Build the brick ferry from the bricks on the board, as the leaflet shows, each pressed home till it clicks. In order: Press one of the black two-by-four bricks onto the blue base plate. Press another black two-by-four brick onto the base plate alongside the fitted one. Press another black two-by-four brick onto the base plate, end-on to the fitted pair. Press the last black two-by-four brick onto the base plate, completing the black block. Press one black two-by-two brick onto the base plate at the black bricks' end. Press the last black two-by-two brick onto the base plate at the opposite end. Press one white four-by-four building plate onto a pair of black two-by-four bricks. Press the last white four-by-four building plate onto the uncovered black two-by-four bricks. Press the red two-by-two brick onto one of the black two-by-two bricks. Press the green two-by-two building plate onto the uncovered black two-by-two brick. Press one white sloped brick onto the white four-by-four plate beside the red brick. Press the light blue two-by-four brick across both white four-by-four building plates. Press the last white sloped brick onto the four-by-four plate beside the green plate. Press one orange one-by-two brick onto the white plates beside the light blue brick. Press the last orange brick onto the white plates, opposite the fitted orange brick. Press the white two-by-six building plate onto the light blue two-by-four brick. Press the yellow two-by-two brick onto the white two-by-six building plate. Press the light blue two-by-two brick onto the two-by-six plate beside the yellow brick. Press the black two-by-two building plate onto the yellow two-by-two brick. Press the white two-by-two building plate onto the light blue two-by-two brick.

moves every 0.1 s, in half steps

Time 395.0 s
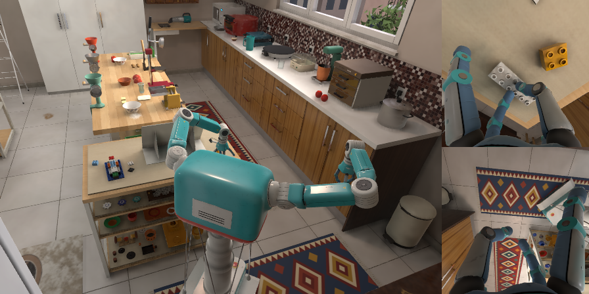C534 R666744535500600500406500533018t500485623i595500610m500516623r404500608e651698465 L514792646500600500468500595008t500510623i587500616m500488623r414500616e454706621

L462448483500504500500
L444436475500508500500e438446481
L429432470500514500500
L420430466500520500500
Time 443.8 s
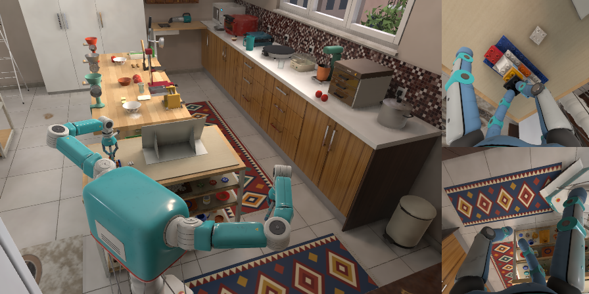C534 R574753494500600500418500557017t500484623i595500610m500515623r404500608e563715423 L345770616500600501592500539007t500510624i585500617m500489624r414500617e313700554

L494522501t500497498i503500498m500505498r498500499
Li504500497m500504498r497500498
L504500500500500500500i504500497r496500497
Lt500498499i504500497m500503498r496500497
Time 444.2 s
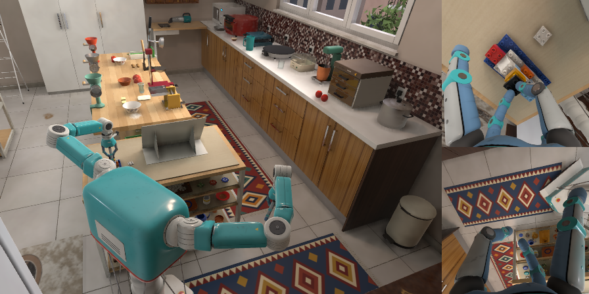C534 R575753494500600500418500557017t500484623i595500610m500515623r404500608e563715423 L344772616500600501591499541007t500510623i589500614m500489624r411500615e313700554

Li504500498r496500497
Lt500497499m500504498
L504500500498500501500t500496498i500500501m500506497r500500499
L503502501t500495498i498500502m500508497r501500501
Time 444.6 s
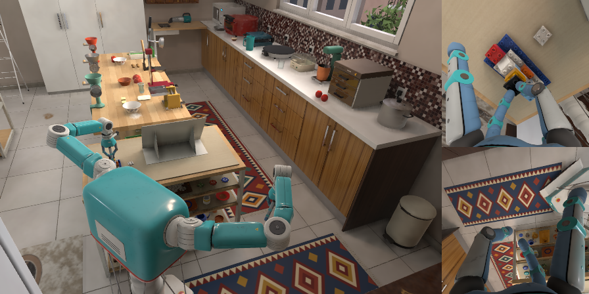C534 R575753494500600500418500557017t500484623i595500610m500515623r404500608e563715423 L344772616500600501591500541007t500510624i592500612m500489624r409500613e313700554

L503506501499502503500i499500501m500507497r503500502
L502512499r504500503
L503512498t500496498m500506497r502500501
L504508500t500497498m500505497r501500500
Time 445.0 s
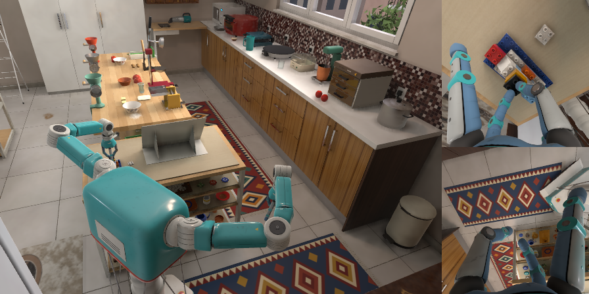C534 R575753494500600500418500557017t500484623i595500610m500515623r404500608e563715423 L344774616499600501592501540007t500510624i591500613m500489624r412500615e313700555

L504506500i501500499m500504498r499500499
Li502500498r498500498
Lt500497499r497500498
Lm500505498
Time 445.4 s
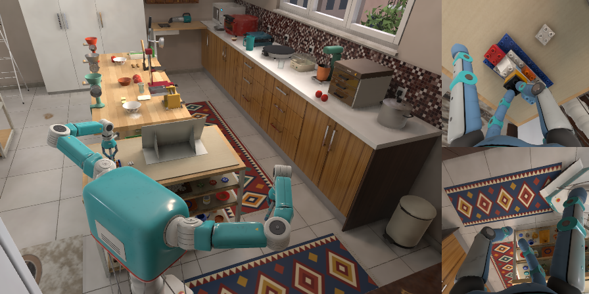C534 R575753494500600500418500557017t500484623i595500610m500515623r404500608e563715423 L344774616499600500592501540007t500510624i590500614m500489624r410500613e313700555

Lt500496498r499500500
Lt500497498
Lm500504498
L504500500499498498500t500498499r500500499
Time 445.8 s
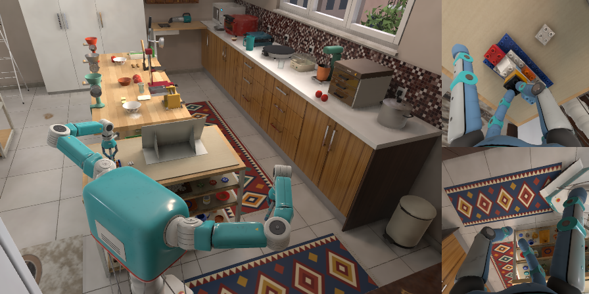C534 R575753494500600500418500557017t500484623i595500610m500515623r404500608e563715423 L344774616499600500591501540007t500510623i590500614m500489624r409500613e313700555

L503504498i504500497r499500499
L502510499
L503518501t500497499
L504522500
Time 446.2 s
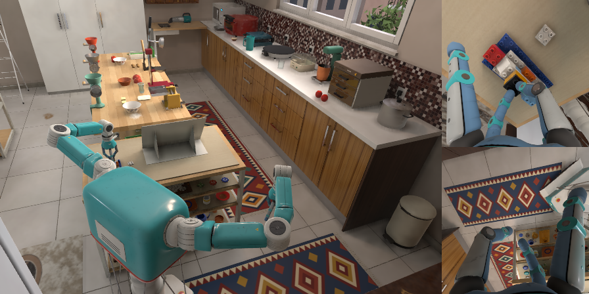C534 R575753493500600500418500557017t500484623i595500610m500515623r404500608e563715423 L344776616500600500591500541007t500510623i593500611m500489624r408500612e313700555

L503522501m500505498r501500501
L502520499t500497498m500507497r502500501
Lt500496498i499500501m500508497r503500502
Lt500495498i497500502m500509496r504500503
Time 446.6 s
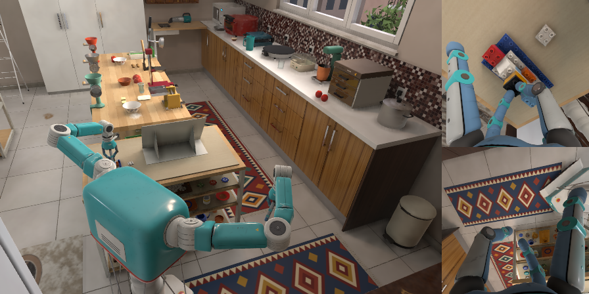C534 R575753493500600500418500557017t500484623i595500610m500515623r404500608e563715423 L344776616500600501591500541007t500510623i593500611m500489623r410500613e314700555

Lt500494497i496500503m500510495r504500503
Li496500503m500511495r505500503
L502516499i499500501m500510496r503500502
L502512499t500499499i502500498m500505498r497500498
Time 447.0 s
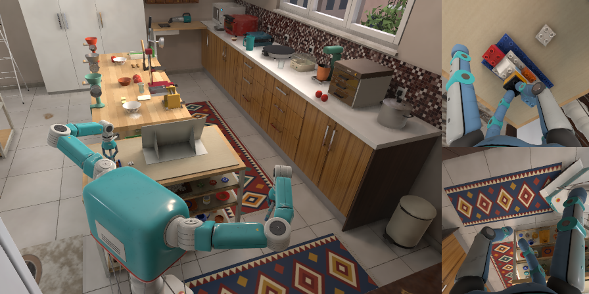C534 R575753493500600500418500557017t500484623i595500610m500515623r404500608e563715423 L344776616500600501591500541007t500510623i590500614m500489623r415500617e314700555

L502506499t500505500i506500495m500497499r492500494
L503502501t500506500i506500495m500495500r490500493
L504490500t500507501i505500496m500494500r492500494
L504476500t500506501
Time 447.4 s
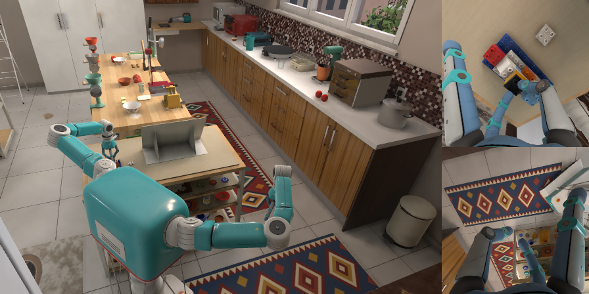C534 R574753494500600500418500557017t500484623i595500610m500515623r404500608e563715423 L344774616500600500591500541017t500516623i596500609m500485623r404500609e313700555

L510476501t500501500m500499500
L519488510500496500500t500498500m500501500
L538498522500492500500
L561500537500488500500
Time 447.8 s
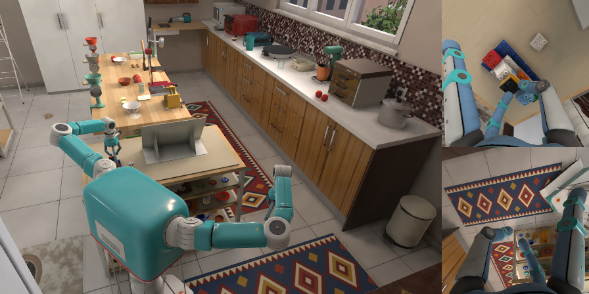C534 R574752494500600500418500557017t500484623i595500610m500515623r404500608e563715423 L349772619500600500589500545016t500515623i596500609m500485623r404500608e315700557

L573510546500486500500
L578530547500486500500
L566552538500488500500
L546568527500492500500
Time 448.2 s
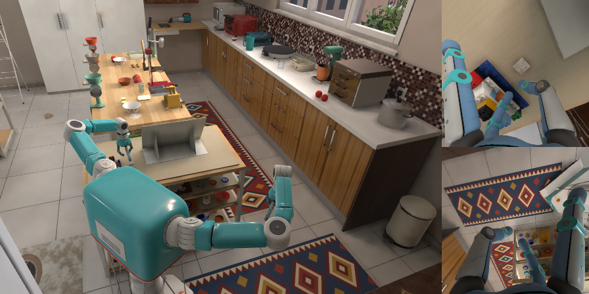C534 R575753494500600500418500557017t500484623i595500610m500515623r404500608e563715423 L363780628500600500585500553016t500515623i596500609m500485623r404500608e325702571

L525566515e529510530
L512548505e515504514
L505524501e502506503
hold
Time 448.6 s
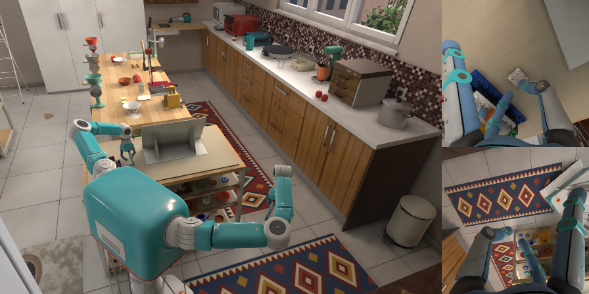C534 R575753494500600500418500557017t500484623i595500610m500515623r404500608e563715423 L365788630500600500584500554016t500515623i596500609m500485623r404500608e330704575

hold
L503500498
hold
L504506500
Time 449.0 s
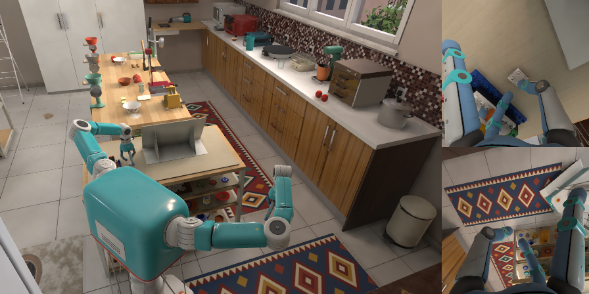C534 R575753494500600500418500557017t500484623i595500610m500515623r404500608e563715423 L365788630500600500584500554016t500515623i596500609m500485623r404500608e330704575

L509514499
L512524500
L510530501
L507526500
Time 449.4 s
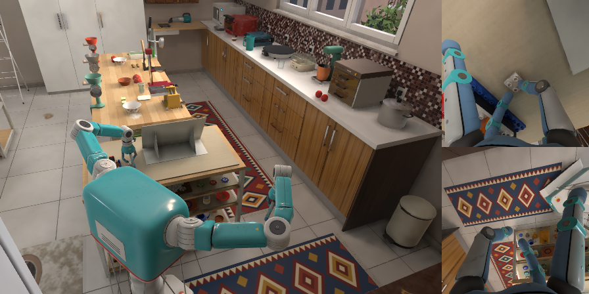C534 R575753494500600500418500557017t500484623i595500610m500515623r404500608e563715423 L367793630500600500584500554016t500515623i596500609m500485623r404500608e331705577

L504518500
L503510498
hold
hold
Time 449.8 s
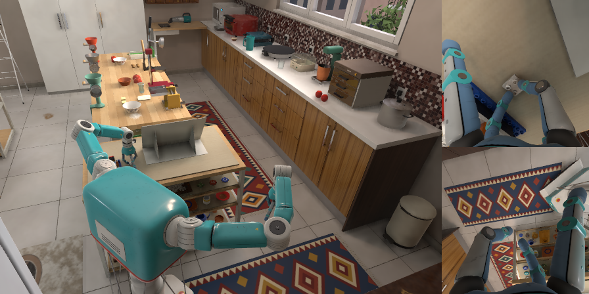C534 R575753494500600500418500557017t500484623i595500610m500515623r404500608e563715423 L367795630500600500584500554016t500515623i596500609m500485623r404500608e332706578

L503502501t500496500m500504500
Lt500495500
Lt500495500m500505500
Lt500498499m500503499
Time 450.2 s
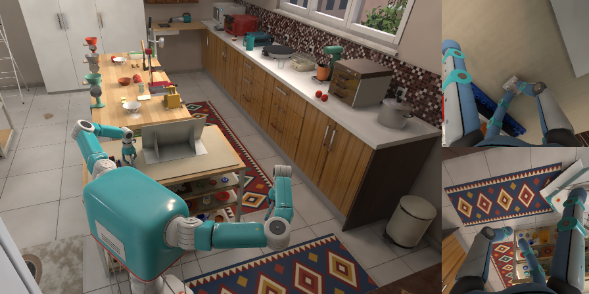C534 R575753494500600500418500557017t500484623i595500610m500515623r404500608e563715423 L367795630500600500584500554010t500511624i596500609m500488624r404500608e332706578

Lt500495498i498500502m500507497r502500502
Lt500496498i496500503m500506497r504500503
Li496500504r504500504
hold
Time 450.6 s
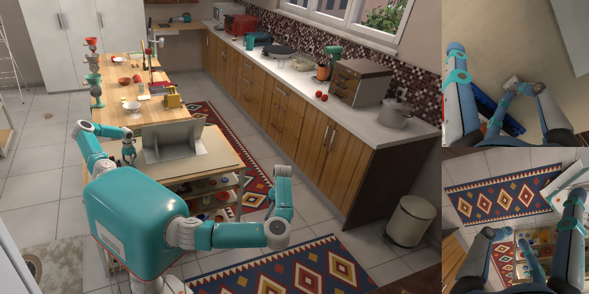C534 R575753494500600500418500557017t500484623i595500610m500515623r404500608e563715423 L367795630500600500584500554008t500510623i592500612m500488623r407500612e332706578

Li496500503r504500503
L503500498
L503494498
L503486498i497500502r503500502
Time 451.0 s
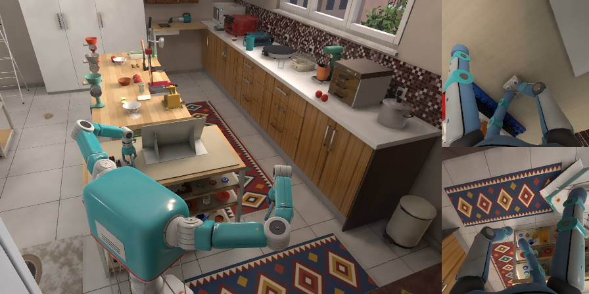C534 R575753494500600500418500557017t500484623i595500610m500515623r404500608e563715423 L367794630500600500584500554008t500510623i589500614m500489623r411500614e332706578

L499474494500502500500
L494460485500504500500
L487444473501506502500
L478432462501506502500
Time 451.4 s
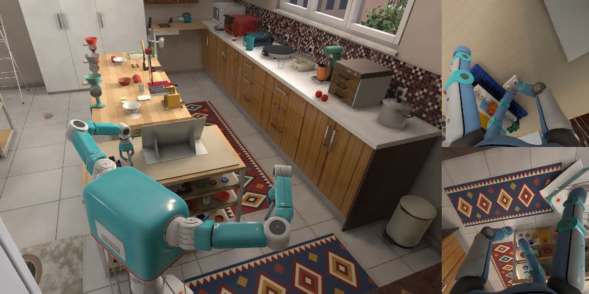C534 R575753494500600500418500557017t500484623i595500610m500515623r404500608e563715423 L364784626500600501586500551008t500510623i587500615m500489623r413500615e327703573

L469428451498508501500
L465428444498508501500
L464428442498508501500
L467434443500508500500
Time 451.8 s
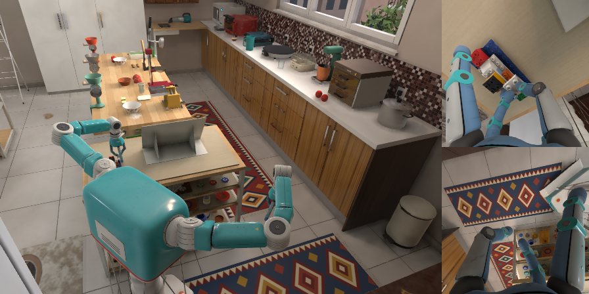C534 R575753494500600500418500557017t500484623i595500610m500515623r404500608e563715423 L355768614499600501589500546008t500510623i587500616m500489623r413500615e316700559

L470470448500508500500t500496498i499500501m500506497r502500501e461502437
L474508455498506501500t500497498i498500501e472506452
L482528469498506501500
L490530483i499500500
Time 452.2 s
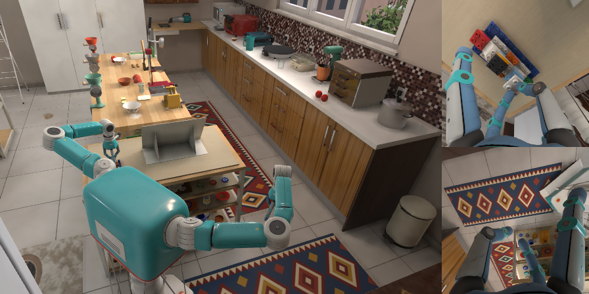C534 R575753494500600500418500557017t500484623i595500610m500515623r404500608e563715423 L350769606499600501591500541008t500510623i585500617m500489623r415500616e310700549

L498518492r499500500
hold
hold
hold
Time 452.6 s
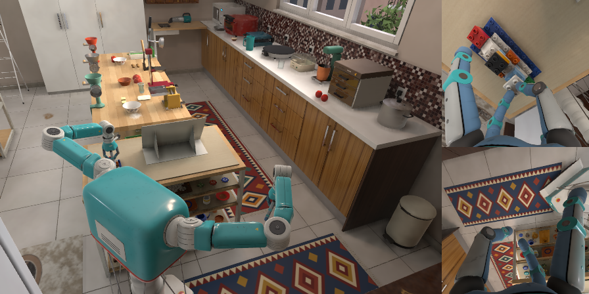C534 R575753494500600500418500557017t500484623i595500610m500515623r404500608e563715423 L349770605499600501591500541008t500510623i585500616m500489623r413500616e310700548

Li501500500r499500499
L503502501
L501502502497500499500
L500502500496500498500r501500500
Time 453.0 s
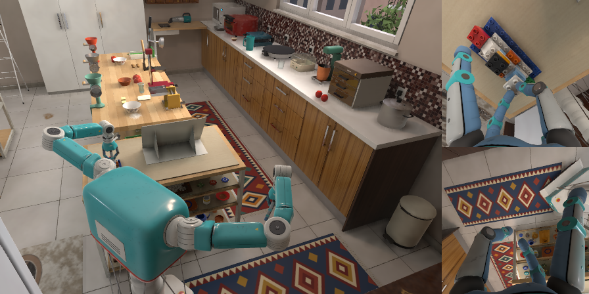C534 R575753494500600500418500557017t500484623i595500610m500515623r404500608e563715423 L349771605500600500591500541008t500510623i587500616m500489623r413500615e310700548

L502512499
L503522501499500498500
L503520501
L503512501
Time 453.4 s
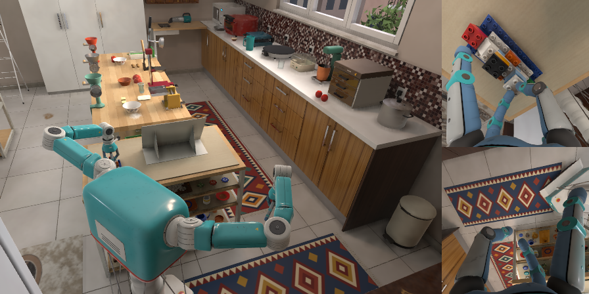C534 R575753494500600500418500557017t500484623i595500610m500515623r404500608e563715423 L349774605501600499591500541008t500510623i587500616m500489623r414500616e310700549

hold
L504502500
hold
hold
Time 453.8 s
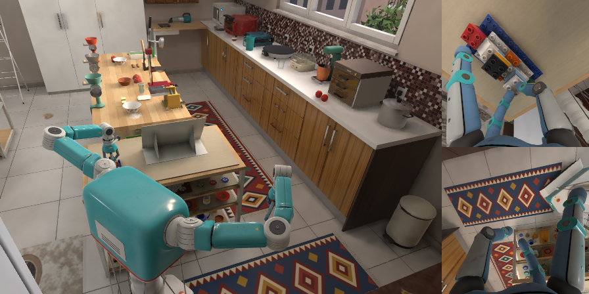C534 R575753494500600500418500557017t500484623i595500610m500515623r404500608e563715423 L349774605501600499591500541008t500510623i587500616m500489623r414500616e310700549

L504506500
L504512500500502500500
L504518500
L503524498
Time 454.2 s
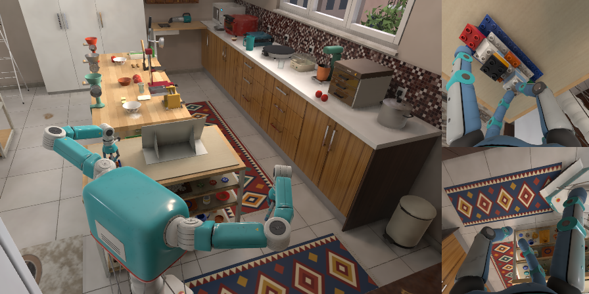C534 R575753493500600500418500557017t500484623i595500610m500515623r404500608e563715423 L349776605501600500591499541008t500510622i587500616m500488623r414500616e310700550

L502522499498500501500
Lt500496499i499500500m500507498r500500501
Li498500501m500508497r502500501
Lt500495498i497500502r504500502
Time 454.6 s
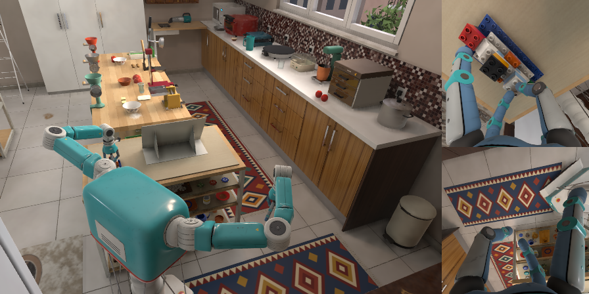C534 R575753493500600500418500557017t500484623i595500610m500515623r404500608e563715423 L349776605501600500591499541008t500509622i585500617m500488623r415500617e311700550

Li497500502m500509496r503500502
L502514499t500497498i501500499m500506497r497500499
L502508499t500503500i508500494m500500499r491500494
L502504499t500506501i511500492m500496501r490500493
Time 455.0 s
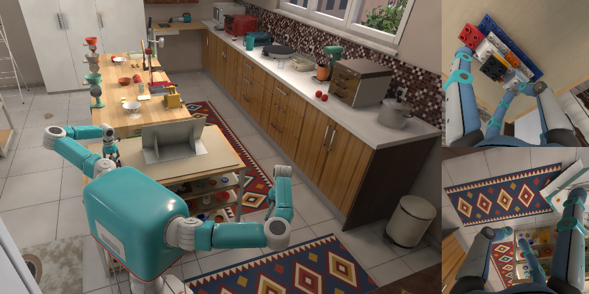C534 R575753494500600500418500557017t500484623i595500610m500515623r404500608e563715423 L349776605501600499591500541008t500510622i588500615m500488622r411500615e310700550

L503498498t500507501i511500492m500495501r494500495
L504492500t500507502i506500496m500494502
L506488499i503500497m500497501r497500497
L510476494t500501500i501500499m500499500r497500497
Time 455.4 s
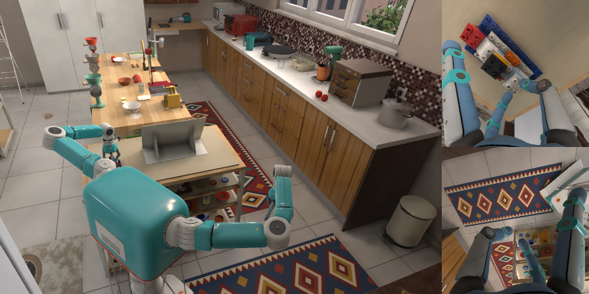C534 R575753494500600500418500557017t500484623i595500610m500515623r404500608e563715423 L349774605501600499591500541020t500517624i595500609m500484623r409500613e310700549

L518464487t500503500m500496500r498500498
L534452475t500511500m500488500e491506484
L549442465t500519500m500480500
L562438455500500500500t500523500m500476500
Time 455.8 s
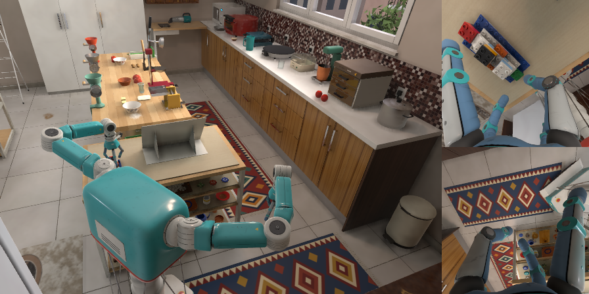C534 R575753494500600500418500557017t500484623i595500610m500515623r404500608e563715423 L356763599501600499591500541047t500531624i597500608m500471624r410500614e309700547

L566436450r496500497
L563436454501500502500
L556440461
L541456471r497500497
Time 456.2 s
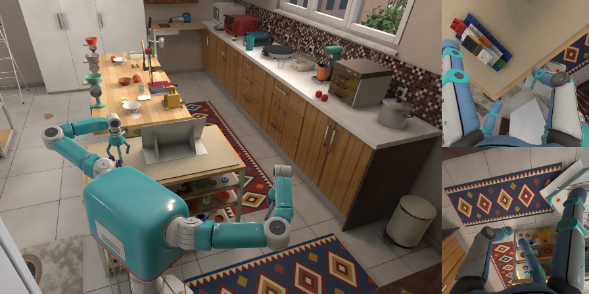C534 R575753494500600500418500557017t500484623i595500610m500515623r404500608e563715423 L368749589500600500591500540073t500544623i597500608m500457623r407500611e310699549

L527474482r497500497
L514488492r497500497
hold
hold
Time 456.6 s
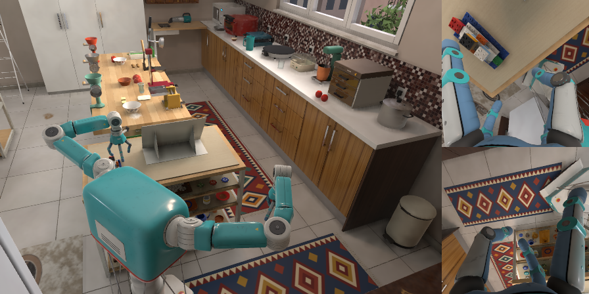C534 R575753494500600500418500557017t500484623i595500610m500515623r404500608e563715423 L370747587500600500591500540074t500544623i597500608m500456623r407500611e311699550

hold
hold
hold
hold
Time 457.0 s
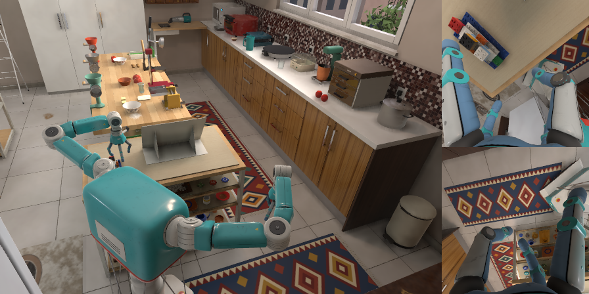C534 R575753494500600500418500557017t500484623i595500610m500515623r404500608e563715423 L370747587500600500591500540074t500544623i597500608m500456623r407500611e311699550

hold
hold
hold
hold
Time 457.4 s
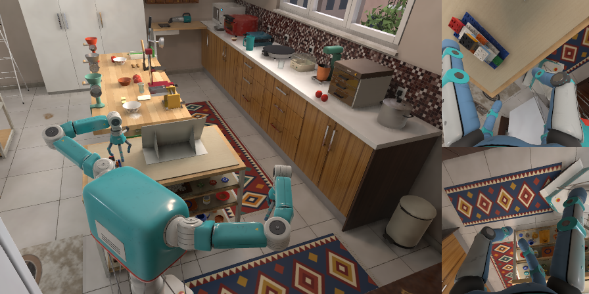C534 R575753494500600500418500557017t500484623i595500610m500515623r404500608e563715423 L370747587500600500591500540074t500544623i597500608m500456623r407500611e311699550

done
